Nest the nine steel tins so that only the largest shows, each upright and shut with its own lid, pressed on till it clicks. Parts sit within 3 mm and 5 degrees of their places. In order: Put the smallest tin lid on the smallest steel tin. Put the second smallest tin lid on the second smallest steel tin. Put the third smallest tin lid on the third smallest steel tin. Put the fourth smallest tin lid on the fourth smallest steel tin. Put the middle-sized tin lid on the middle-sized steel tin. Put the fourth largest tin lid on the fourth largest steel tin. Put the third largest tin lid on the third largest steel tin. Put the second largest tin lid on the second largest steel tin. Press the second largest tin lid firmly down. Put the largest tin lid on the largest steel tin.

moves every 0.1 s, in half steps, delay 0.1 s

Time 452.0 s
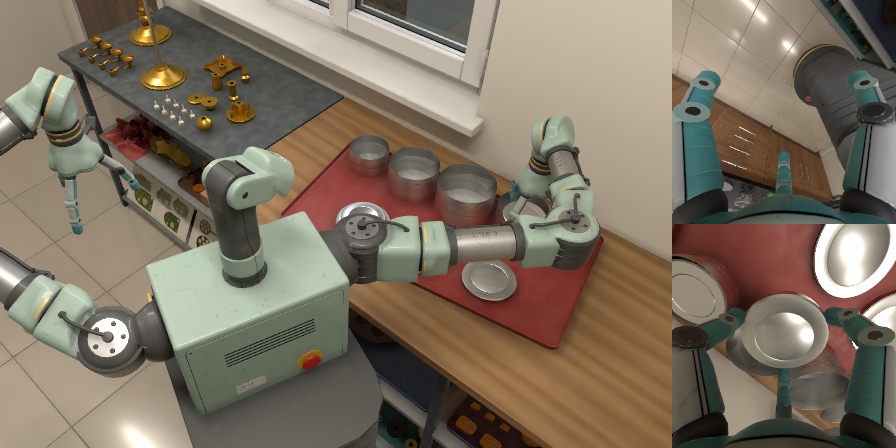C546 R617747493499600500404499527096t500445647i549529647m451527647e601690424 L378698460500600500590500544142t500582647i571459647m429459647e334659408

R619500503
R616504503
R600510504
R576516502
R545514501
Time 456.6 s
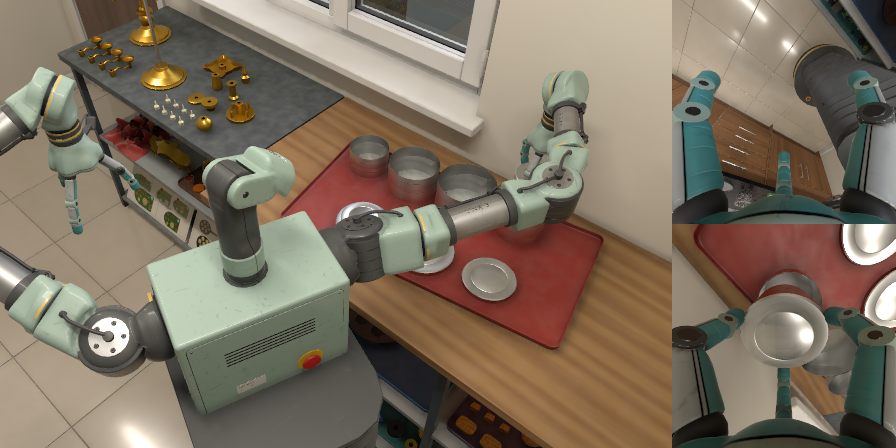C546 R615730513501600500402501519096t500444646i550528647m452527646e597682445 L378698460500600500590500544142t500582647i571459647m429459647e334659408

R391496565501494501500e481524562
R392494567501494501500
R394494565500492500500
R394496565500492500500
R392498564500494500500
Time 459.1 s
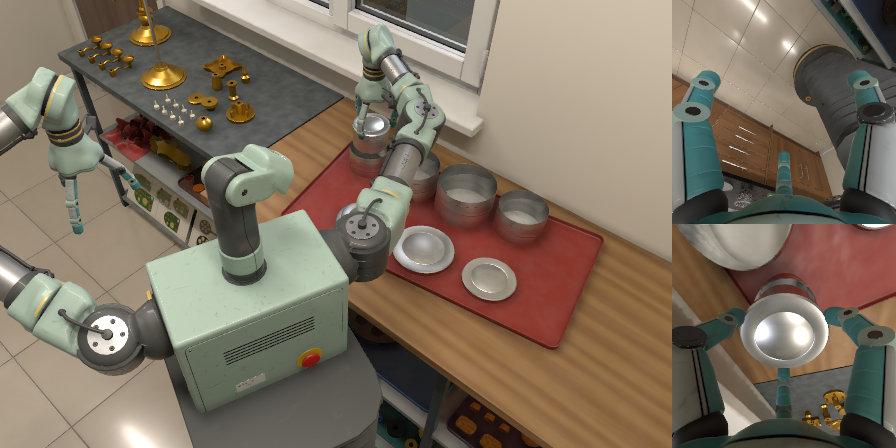C546 R524738572500600500400500500096t500444646i549528647m452527646e544690504 L378698460500600500590500544142t500582647i571459647m429459647e334659408

hold
hold
R499492493
hold
Ri465480492
hold
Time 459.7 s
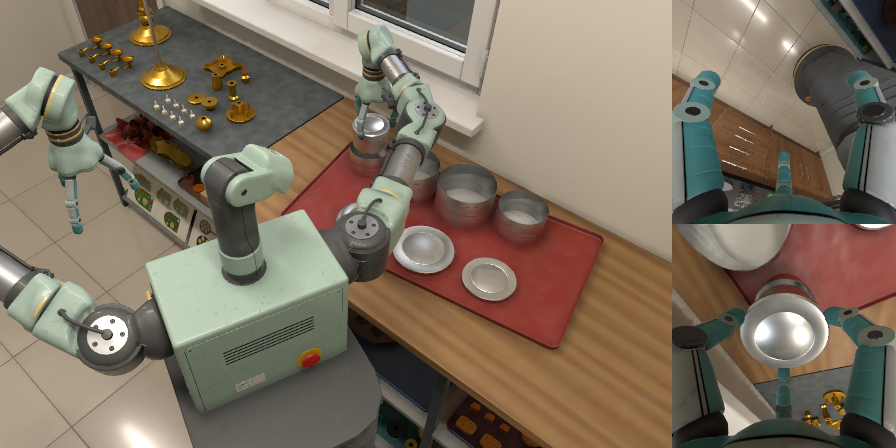C546 R524738571500600500400500500096t500444646i550528646m452527646e545690504 L378698460500600500590500544142t500582647i571459647m429459647e334659408

hold
R499514499
R499534499
R499556499
R499560499
R499550496
R497534494
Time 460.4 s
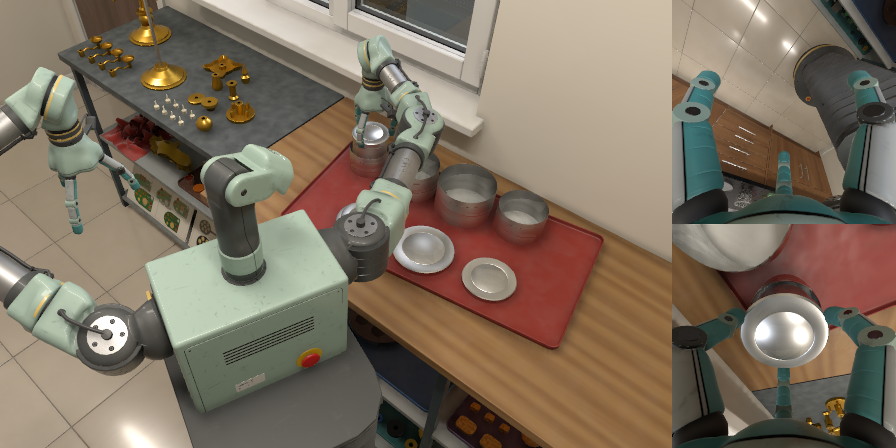C546 R524747572500600500400500500096t500444646i550528646m452527646e544695504 L378698460500600500590500544142t500582647i571459647m429459647e334659408

R499520493
R500516494
R499508496
hold
hold
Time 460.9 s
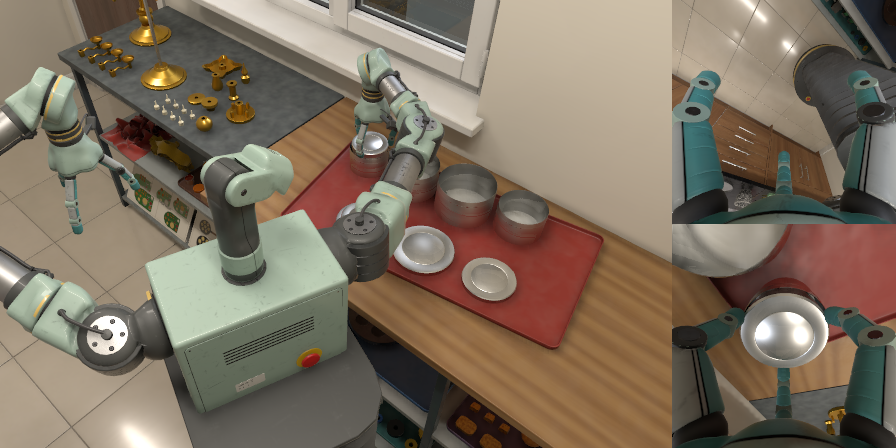C546 R524755572500600500400500500096t500444646i550528646m452527646e545699504 L378698460500600500590500544142t500582647i571459647m429459647e334659408

hold
R500496494t500520498i473485496m526485496
R500498494t500507500i491495500m509495500
Rt500499500i501500500m499500500
Rt500498500i502501500m499501500
Rt500497500i503501500m498502500
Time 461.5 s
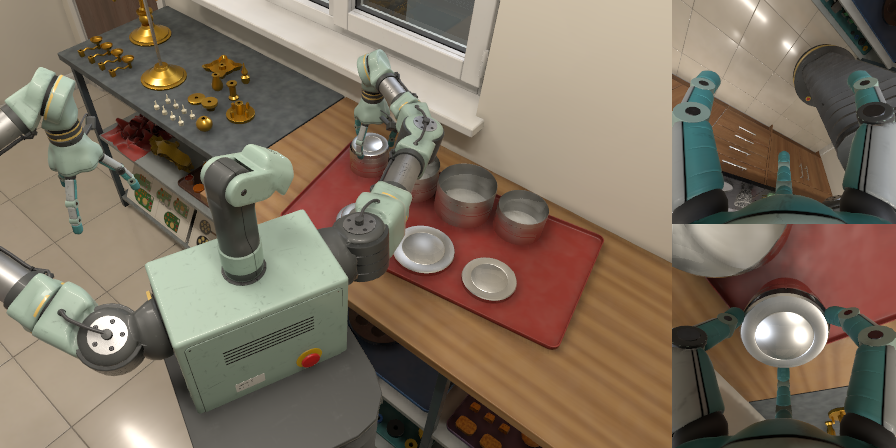C546 R524755572500600500400500500099t500443646i551529647m450528647e545699504 L378698460500600500590500544142t500582647i571459647m429459647e334659408

R499490496t500495500i504502500m496503500
R499476490t500487500i511507500m489507500
R498458480t500487500m489507500
R494450450i507505500
R489454416
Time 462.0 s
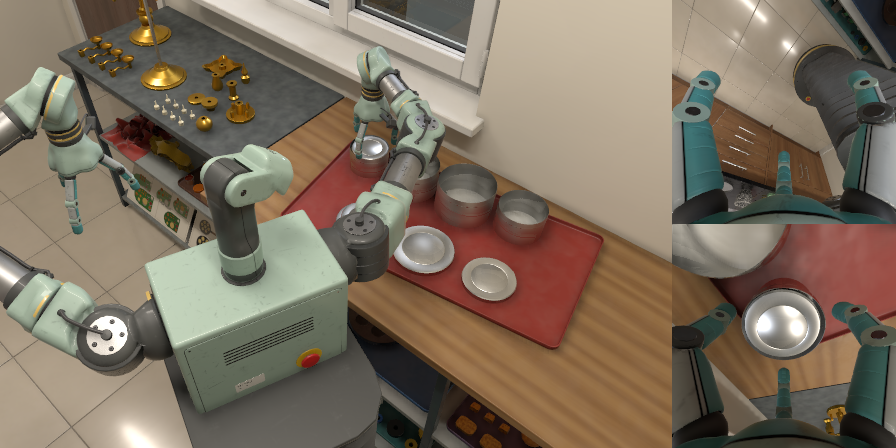C546 R523750570500600500400500500123t500430647i561535647m440534647e549697502 L378698460500600500590500544142t500582647i571459647m429459647e334659408

R489472387
R486488372t500501500
R486502367t500501500
R485510365
R484516367
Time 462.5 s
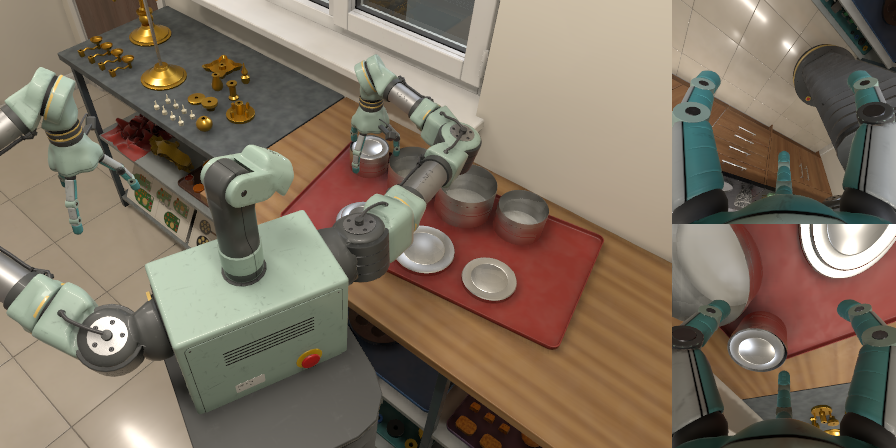C546 R521747545500600501400500500127t500429646i562536647m438536647e568698490 L378698460500600500590500544142t500582647i571459647m429459647e334659408

R484520369
R485530374
R487540385
R489548413499502501500
R494548448
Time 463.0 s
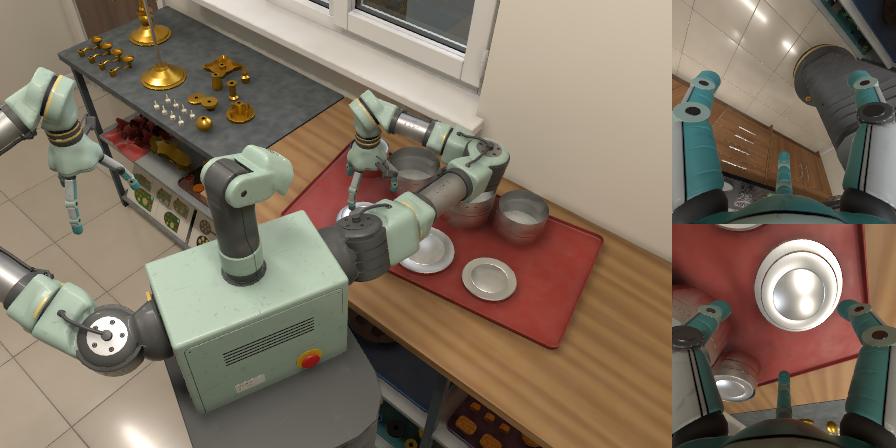C546 R517754517500600501400500500127t500429646i562536647m438536647e578699480 L378698460500600500590500544142t500582647i571459647m429459647e334659408

R496532476
R499514490
hold
hold
hold
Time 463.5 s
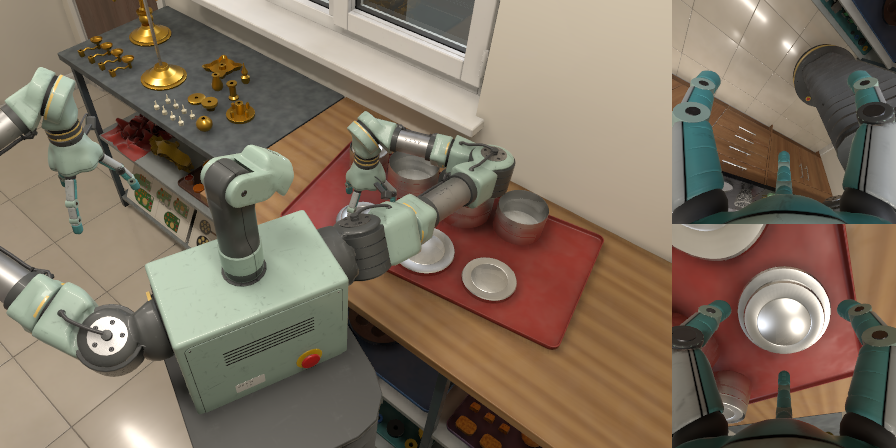C546 R517759513500600500400500501127t500429646i562536647m438536647e579700479 L378698460500600500590500544142t500582647i571459647m429459647e334659408

R497510500
R499524501
R497536500
R499536499
R499532499500500500500
R500526497
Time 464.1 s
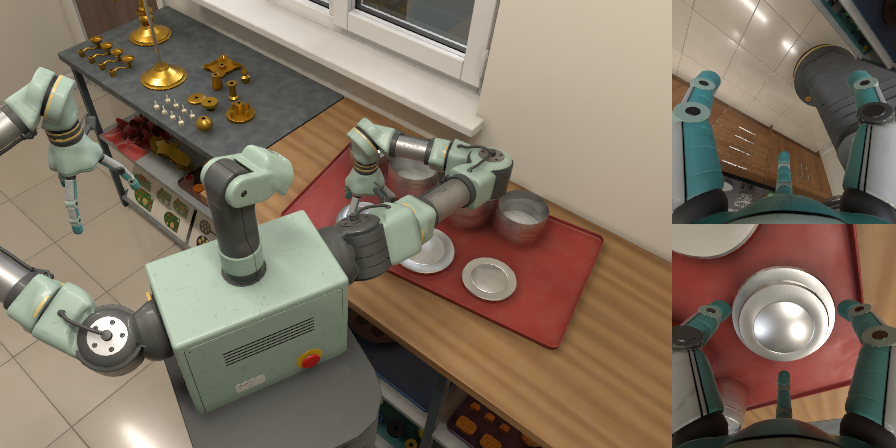C546 R517765513500600500400500501127t500429646i562536647m438536647e578702479 L378698460500600500590500544142t500582647i571459647m429459647e334659408

R500514497
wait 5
R499496499
hold
hold
Rt500505500i496498500m504498500
hold
Ri496498500m504498500
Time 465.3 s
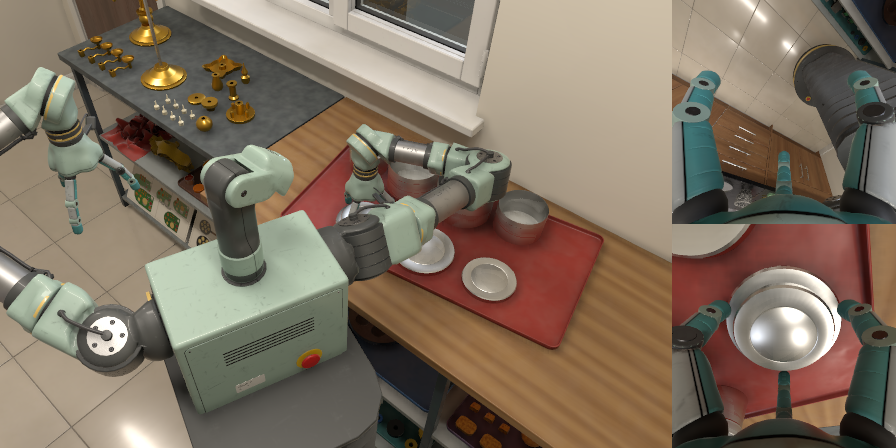C546 R517769513500600500400500501123t500431647i561535647m440535647e578703479 L378698460500600500590500544142t500582647i571459647m429459647e334659408

Rt500502500i496498500m504497500
Rt500502500i496498500m504497500
Ri496498500m504497500
Rt500503500i500500499m504498500
Rt500503501i494496501m506497501
Rt500514501i480488500m520489500
Rt500525500i466480498m532481497
R500490500t500528499i463479496m536479495
R500476500
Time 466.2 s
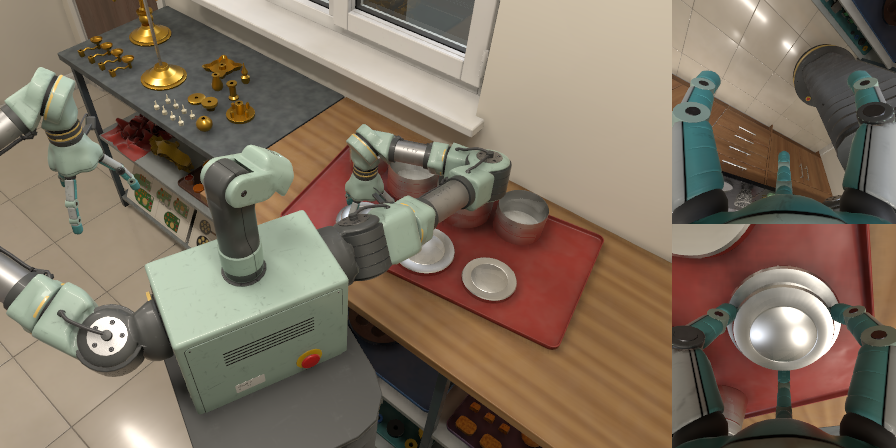C546 R517769513500600500400500501109t500436647i555531647m447530647e578703479 L378698460500600500590500544142t500582647i571459647m429459647e334659408

R500454506
R502428514m535481495
R503414535
R505414564
R506430588
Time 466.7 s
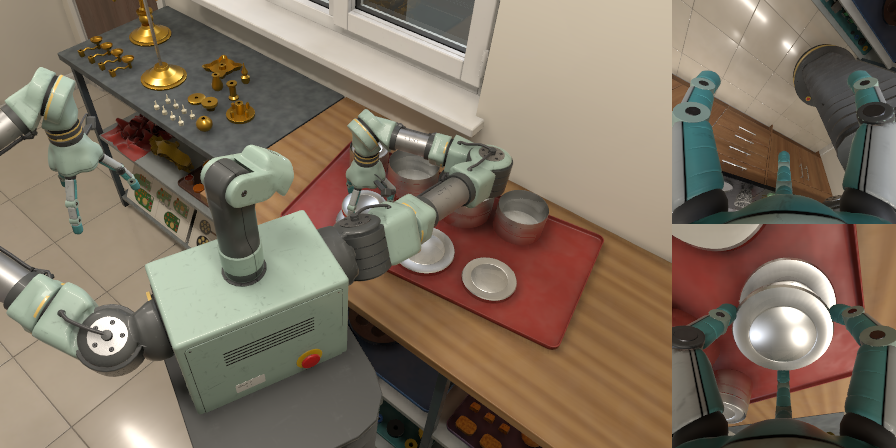C546 R517756518500600500400500501109t500436647i554531647m447530647e576700481 L378698460500600500590500544142t500582647i571459647m429459647e334659408

R507450606
R510468615
R511480619
R511486619
R511488619
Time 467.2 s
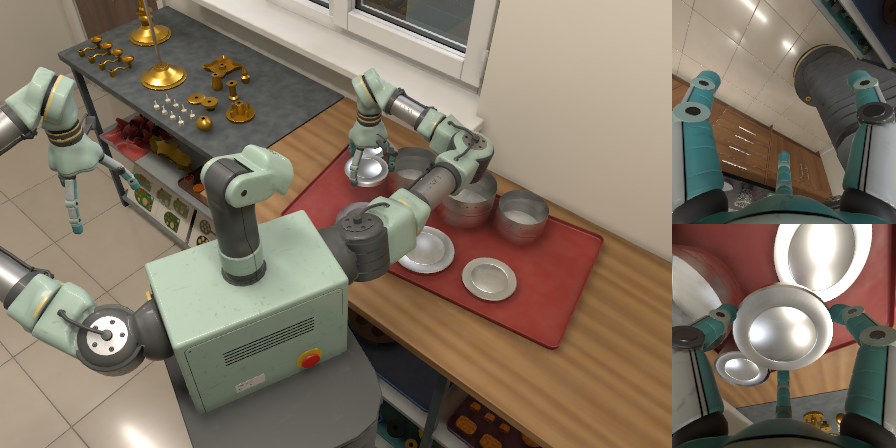C546 R519747543499600499400499501109t500436647i554531647m447530647e565699492 L378698460500600500590500544142t500582647i571459647m429459647e334659408

R511490616
R510492612
R509500599503498497500
R507508577
R504512548
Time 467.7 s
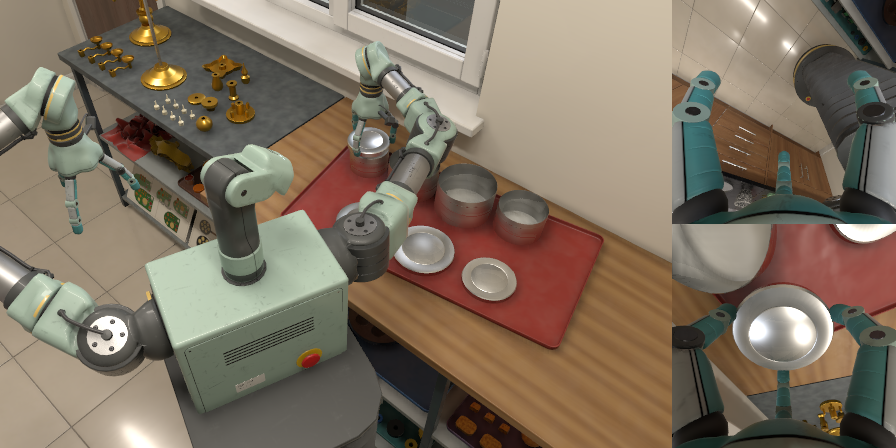C546 R522747569499600499400499500109t500436647i554531647m447530647e545695504 L378698460500600500590500544142t500582647i571459647m429459647e334659408

R502508523
hold
hold
hold
hold
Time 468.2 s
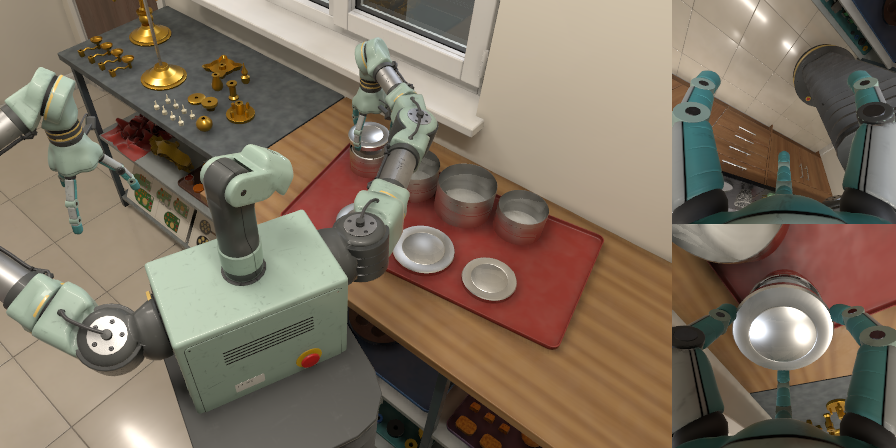C546 R522748573500600500400500500109t500436647i554531647m447530647e541695505 L378698460500600500590500544142t500582647i571459647m429459647e334659408

R500504492
R503510486
R503514483
R502514487
R499516493
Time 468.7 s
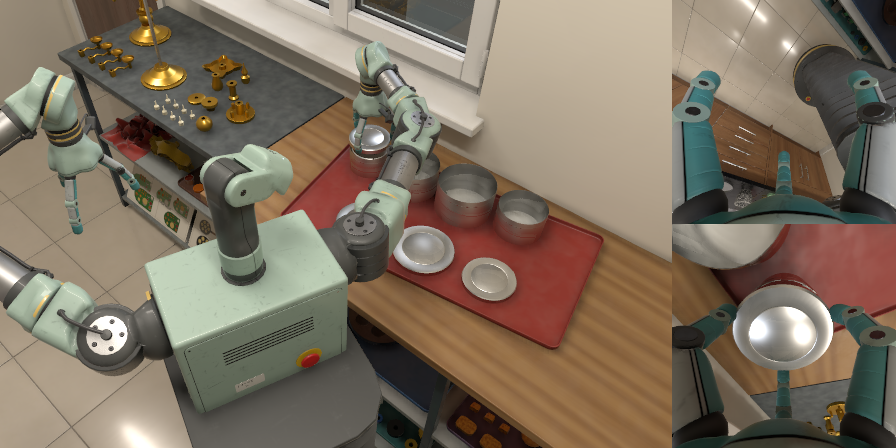C546 R523751572500600500400500500109t500436647i554531647m447530647e544697504 L378698460500600500590500544142t500582647i571459647m429459647e334659408

R499518496
R497518497i465479496m536481495
R499518496
R499520496
R499520496
